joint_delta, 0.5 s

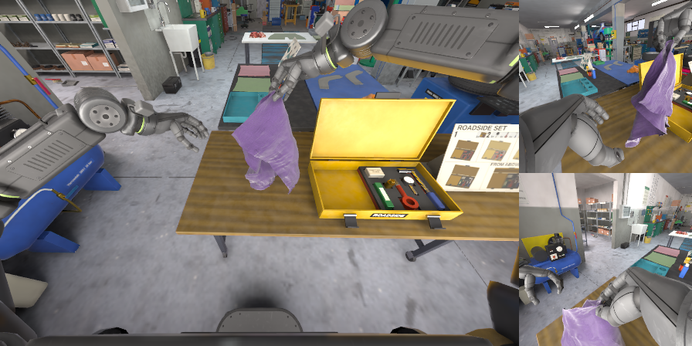R joints 124 37 -114 87 141 -42 24, 562 -35 1237, -26 58 -77, 91 41 0, 0, tips 11 31 104, 18 44 105, 4 43 106, -11 39 102, -24 40 92. L joints 68 63 -53 114 90 -57 47, 515 161 1132, -9 -59 -80, -98 20 -4, 50, tips 13 -8 104, 17 -70 105, 3 -70 105, -10 -71 102, -23 -72 92. Torso joints 753. Base. Head 0 48. Camera 134 1 1422, 67 0 -74, 0 -100 0

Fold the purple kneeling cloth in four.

R501501500501500500500500t503517493i499490496m500494497r501501501l500501500 L568346492305636363664500t500500500i500500500m500500500r500500500l500499500 B500500500
